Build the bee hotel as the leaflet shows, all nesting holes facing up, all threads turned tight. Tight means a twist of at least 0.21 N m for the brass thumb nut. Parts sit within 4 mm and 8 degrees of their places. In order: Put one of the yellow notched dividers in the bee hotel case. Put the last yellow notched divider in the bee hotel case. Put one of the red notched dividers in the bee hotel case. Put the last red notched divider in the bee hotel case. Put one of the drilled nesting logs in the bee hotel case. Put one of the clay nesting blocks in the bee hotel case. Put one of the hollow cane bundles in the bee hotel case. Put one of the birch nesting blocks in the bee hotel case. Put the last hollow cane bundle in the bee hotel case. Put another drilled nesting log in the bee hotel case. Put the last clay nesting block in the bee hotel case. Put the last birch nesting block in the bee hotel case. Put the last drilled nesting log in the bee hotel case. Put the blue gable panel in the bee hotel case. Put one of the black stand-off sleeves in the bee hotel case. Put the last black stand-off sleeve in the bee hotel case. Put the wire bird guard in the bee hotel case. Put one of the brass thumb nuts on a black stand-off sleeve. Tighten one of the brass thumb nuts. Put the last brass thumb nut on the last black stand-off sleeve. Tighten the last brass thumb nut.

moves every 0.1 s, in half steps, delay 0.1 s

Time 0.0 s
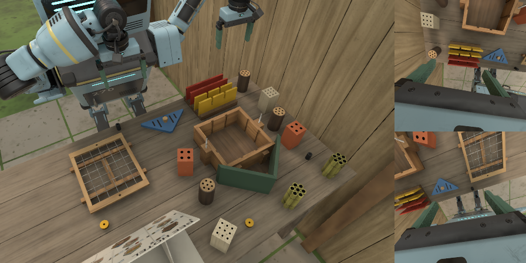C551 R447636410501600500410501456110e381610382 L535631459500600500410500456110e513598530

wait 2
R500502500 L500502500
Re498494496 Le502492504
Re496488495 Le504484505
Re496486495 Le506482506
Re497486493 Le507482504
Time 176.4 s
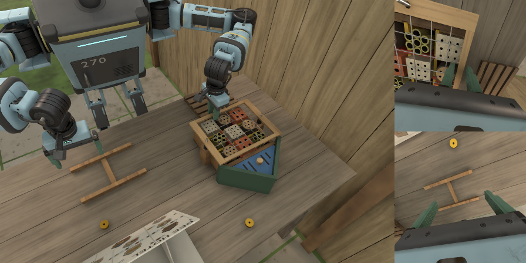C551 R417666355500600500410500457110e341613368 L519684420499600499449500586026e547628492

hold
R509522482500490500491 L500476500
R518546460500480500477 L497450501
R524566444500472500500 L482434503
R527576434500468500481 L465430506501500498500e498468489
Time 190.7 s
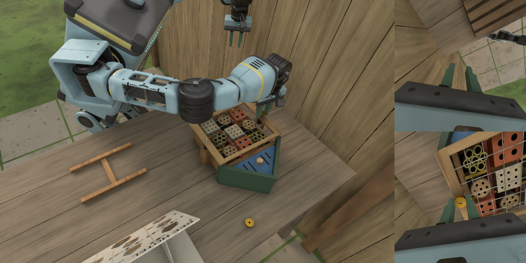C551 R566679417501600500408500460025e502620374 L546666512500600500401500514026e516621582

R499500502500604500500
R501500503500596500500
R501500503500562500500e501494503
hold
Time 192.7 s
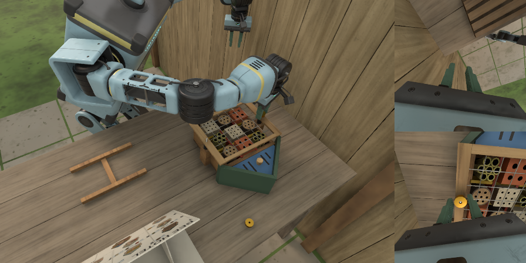C551 R566680418500600500441500419033e502621374 L546666512500600500401500514026e516621582

R501500498500398500500
R500498500500396500500
R500500500500396500500e500502500
R500500500500396500500
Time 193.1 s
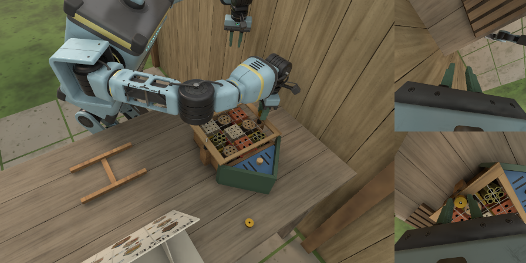C551 R566679418500600500515500401033e503622374 L546666512500600500401500514026e516621582

R500500500500396500500
R498502499499396502500e500504500
R501500498500398500500
R502498501500398500500e501498503
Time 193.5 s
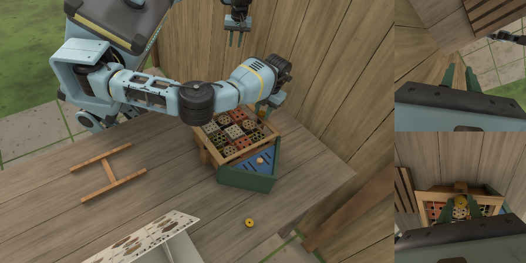C551 R566680418500600500575500433033e503622374 L546666512500600500401500514026e516621582

R500498500500396500500
R500500500500396500500
R500504500500398500500e499502497
R500500500500396500500
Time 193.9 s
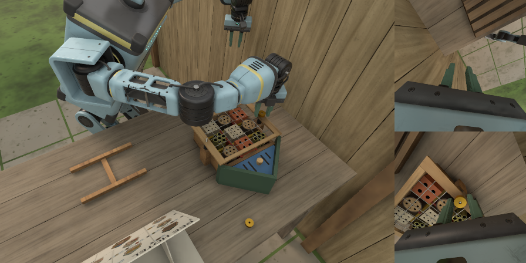C551 R566679417500600499599500515033e503623374 L546666512500600500401500514026e516621582

R500498500500396500500
R500498500500396500500e500500500
R500502500500396500500
R500500500500398500500
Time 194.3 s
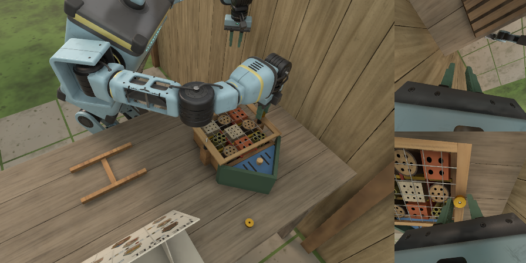C551 R566679417500600499559501581033e503623374 L546666512500600500401500514026e516621582

R500502500499396502500e501500503
R500500500500404500500
R500498500500440500500
hold
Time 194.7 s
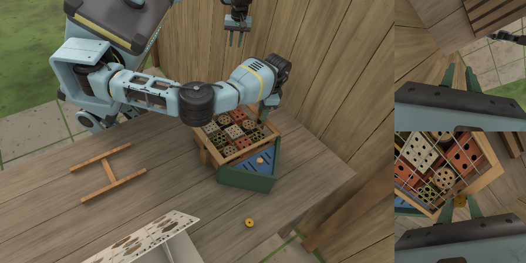C551 R566679418501600499487501599033e502623374 L546666512500600500401500514026e516621582

hold
R500500500500500500488
hold
hold
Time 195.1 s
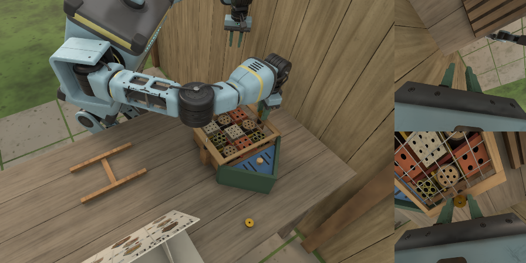C551 R566679417501600499478501598033e502624374 L546666512500600500401500514026e516621582

hold
R500500500500508500500
R500500500500544500494
R500500500500582500500e500496500
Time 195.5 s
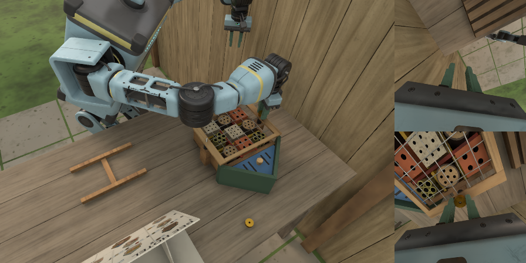C551 R566679417501600499479501598025e502624374 L546666512500600500401500514026e516621582

R500500500500600500500
R499500502500604500500
R499502502500604500500e501496503
R499502502500602500500
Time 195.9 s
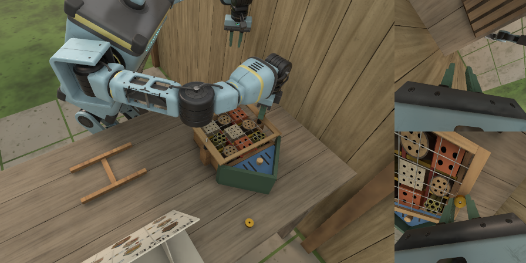C551 R566679417500600499538501592025e503624374 L546666512500600500401500514026e516621582

R499502502500604500500
R499502502500604500500e502496501
R499502502498604499500
R499502502498604499500
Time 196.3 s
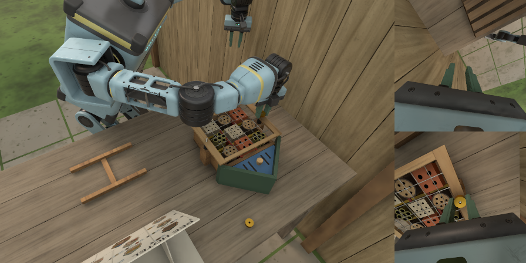C551 R566679417500600499596501529025e503622374 L546666512500600500401500514026e516621582

R499502502500604500500
R501502503500602500500e499494502
R501502503500602500500
R501502503501604498500
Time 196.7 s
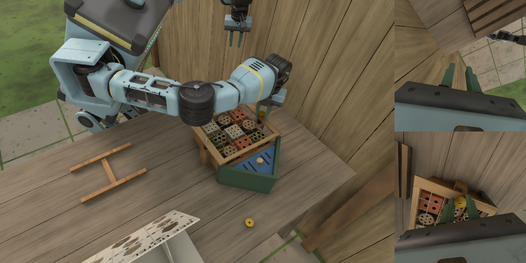C551 R566680417500600499588500453025e503622374 L546666512500600500401500514026e516621582

R501502503501604498500
R501502503500604500500e498496499
R501502503500604500500
R501502503500604500500
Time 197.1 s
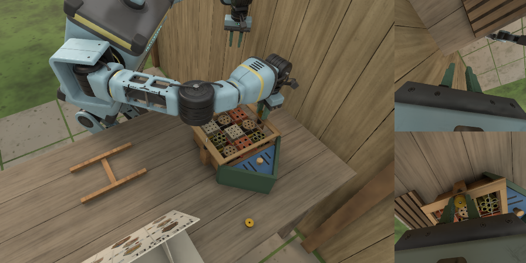C551 R566680417500600500529500404025e503621374 L546666512500600500401500514026e516621582

R502502501500604500500e501494503
R502502501500604500500
R502502501498604499500
R502502501498604499500e498496499
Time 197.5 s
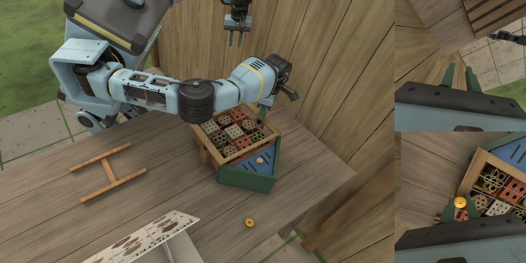C551 R566680417500600500453500412025e502620374 L546666512500600500401500514026e516621582

R502502501500604500500
R500502500500602500500
R500502500500604500500e498494499
R500502500500604500500
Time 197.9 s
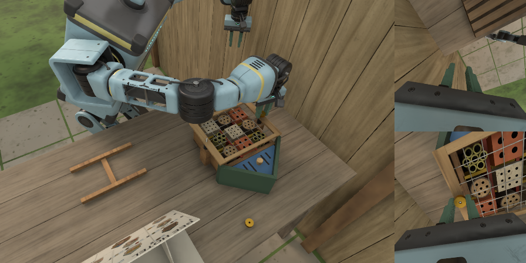C551 R566680417500600500404500470025e502620374 L546666512500600500401500514026e516621582

R500502500498604499500
R500502500498596499500e498496499
R500502500500560500500
R500502500500522500500
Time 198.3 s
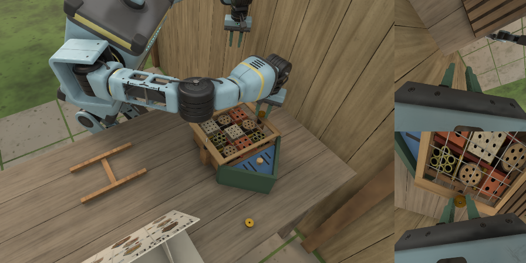C551 R566680417500600500407500537025e502619374 L546666512500600500401500514026e516621582

hold
hold
R499502502500498500510
R499502502500498500507
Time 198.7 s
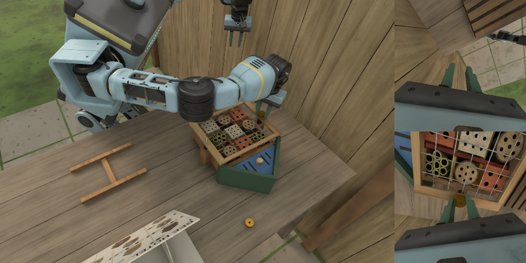C551 R566680417500600500415500553025e502619374 L546666512500600500401500514026e516621582

hold
hold
R501500498500494500500
R501500498500456500500
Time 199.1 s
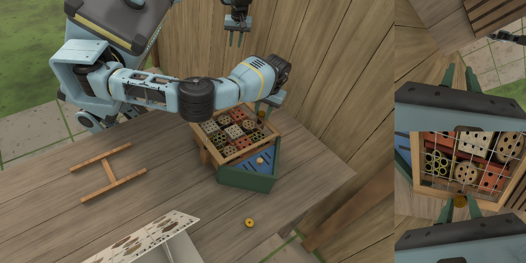C551 R566680418500600500415500553032e502619374 L546666512500600500401500514026e516621582

R500500500500418500500e500500500
R500500500500400500500
R500500500500396500500
R500502500500396500500e502504501
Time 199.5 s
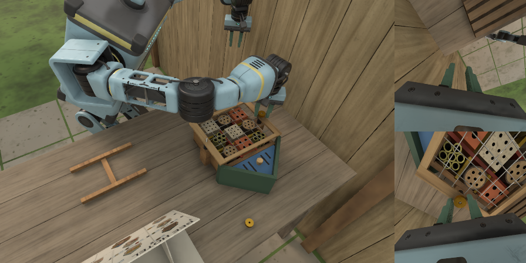C551 R566680417500600500401500514032e502619374 L546666512500600500401500514026e516621582

R500500500500396500500
R500498500500398500500
R500500500500398500500e502502501
R500500500500396500500
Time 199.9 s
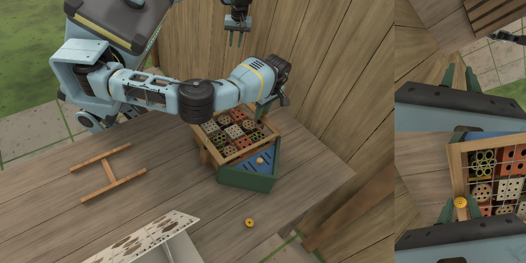C551 R566680418500600500426500433032e502621374 L546666512500600500401500514026e516621582

R500500500500396500500
R500500500500396500500e502502501
R500500500500396500500
R500500500500396500500
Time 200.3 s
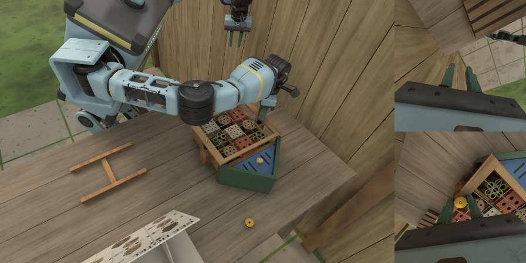C551 R566680417500600500495500400032e502621374 L546666512500600500401500514026e516621582

R500502500500396500500e502504501
R501500498500396500500
R500498500500398500500
R500500500499398502500e501500503
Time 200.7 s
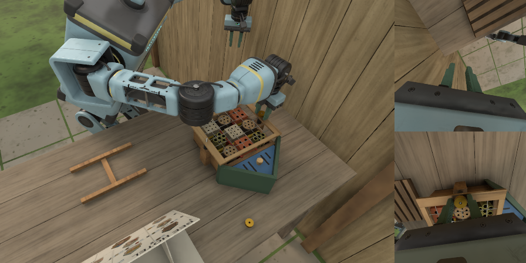C551 R566680417501600500568500426032e502622374 L546666512500600500401500514026e516621582

R500500500500396500500
R500500500500396500500
R500500500500396500500e498502499
R500500500500396500500
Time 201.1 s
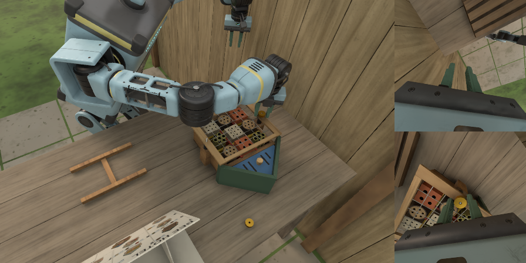C551 R566680417500600500600500495032e503623374 L546666512500600500401500514026e516621582

R500500500500398500500
R500502500500398500500e500498500
R500500500500396500500
R500498500500396500500
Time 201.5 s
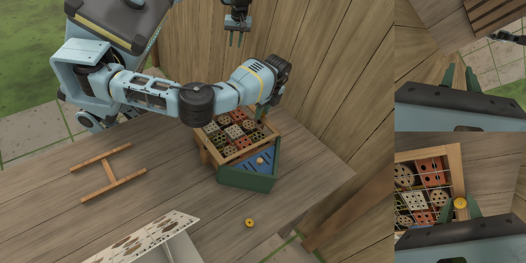C551 R566680417500600499574500567032e503623374 L546666512500600500401500514026e516621582

R500500500500396500500e500502500
R500500500500396500500
R500500500500404500500
R500502500500440500500
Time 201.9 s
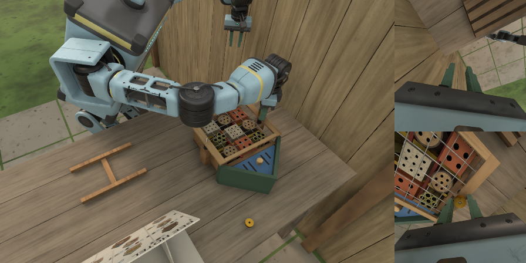C551 R566680417500600499505501600032e503624374 L546666512500600500401500514026e516621582

hold
hold
R500500500500500500488
hold
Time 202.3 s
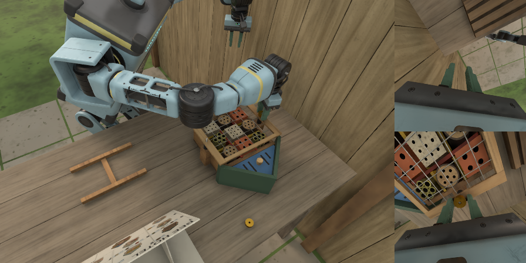C551 R566680417500600499478501598032e503624374 L546666512500600500401500514026e516621582

hold
hold
R500500500500508500494
R500500500500544500500e498494499
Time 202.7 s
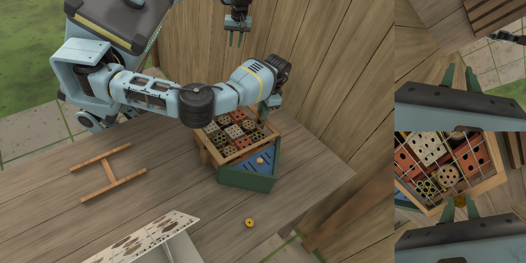C551 R566680417500600499478501598025e503624374 L546666512500600500401500514026e516621582

R500500500500582500500
R499500502500600500500
R499500502500604500500e498496499
R499500502500604500500
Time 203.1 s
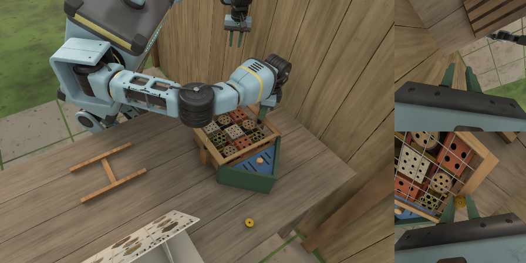C551 R566680417500600499529501596025e503624374 L546666512500600500401500514026e516621582

R499500502500602500500
R499500502500604500500e498498499
R499500502500604500500
R501500503500604500500e501494503
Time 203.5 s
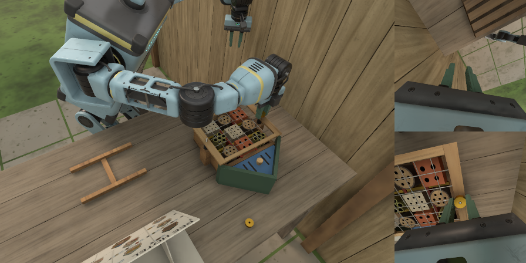C551 R566680417500600499588500547025e503623374 L546666512500600500401500514026e516621582

R501500503500604500500
R501500503500604500500
R501500503500604500500e498498499
R501500503500602500500
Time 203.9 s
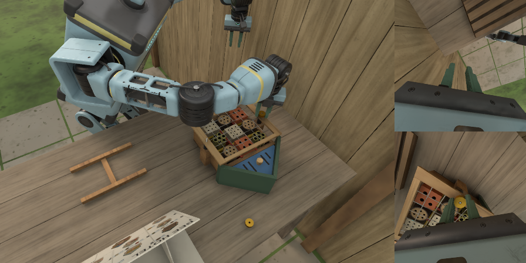C551 R566680417500600500596500471025e503623374 L546666512500600500401500514026e516621582

R501500503500602500500e498496499
R501500503500604500500
R501500503498604499500e501494503
R501500503498604499500
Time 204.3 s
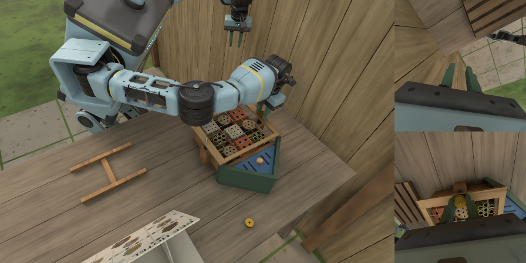C551 R566680417500600500547500412025e503622374 L546666512500600500401500514026e516621582

R501500503500604500500
R502500501500604500500e498496499
R502500501500604500500
R502502501500604500500e501492503
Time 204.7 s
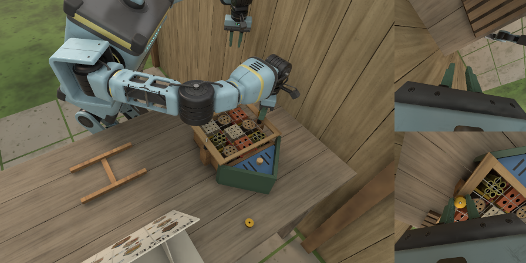C551 R566680417500600500471500404025e502621374 L546666512500600500401500514026e516621582

R502502501500602500500
R502502501500604500500
R500502500498604499500
R500502500498604499500e500492500
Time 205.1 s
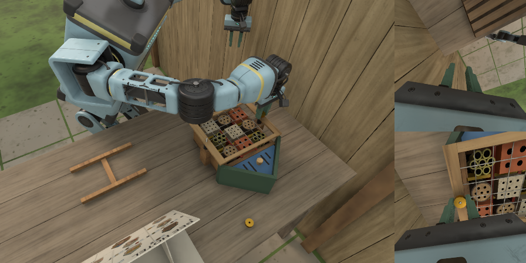C551 R566680417500600500412500453025e502620374 L546666512500600500401500514026e516621582

R500502500500604500500
R500502500500604500500
R500502500500596500500
R500502500500560500500e501492503
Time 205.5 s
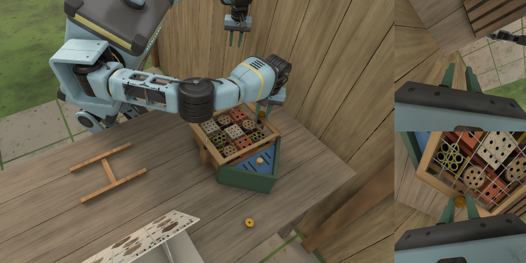C551 R566680417500600500404500529025e502620374 L546666512500600500401500514026e516621582

R500502500500522500500
hold
hold
R499500502500500500510
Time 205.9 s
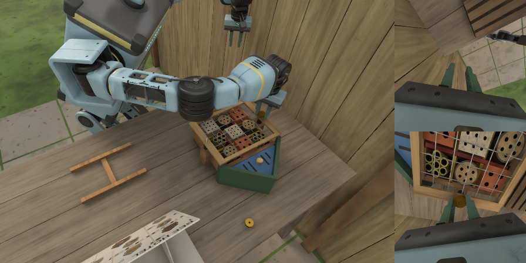C551 R566680417500600500415500553025e502618374 L546666512500600500401500514026e516621582

R500500500500492500507
R500498500500456500500
R500498500500418500500
R500500500501400498500
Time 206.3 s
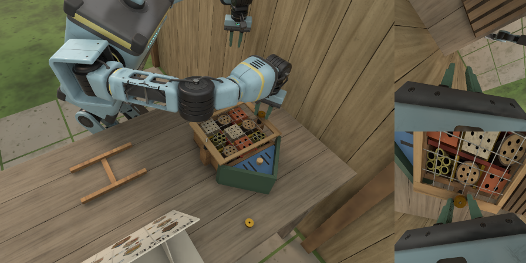C551 R566680417500600500412500547032e502619374 L546666512500600500401500514026e516621582

R500500500501396498500e501500498
R500498500500396500500
R502498501500396500500
R500500500500396500500
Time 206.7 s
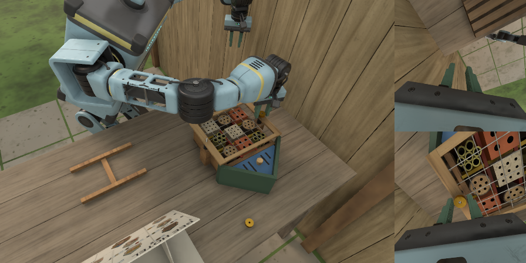C551 R566680417501600500406501466032e502620374 L546666512500600500401500514026e516621582

R500502500500396500500e500502500
R500502500500396500500
R500500500500398500500
R500500500500398500500e500502500
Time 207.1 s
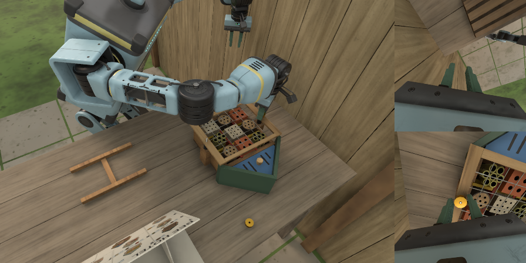C551 R566680418501600500458500409032e502621374 L546666512500600500401500514026e516621582

R501500498500396500500
R500498500500396500500
R500500500500396500500e498502499
R500500500500396500500
